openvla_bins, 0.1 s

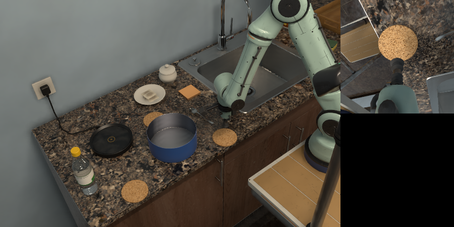R 218 47 1462, 8 73 68, -48 -57 67, 40. Camera 1108, -9 -74 -67

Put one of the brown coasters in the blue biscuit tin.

129 136 135 127 128 128 0
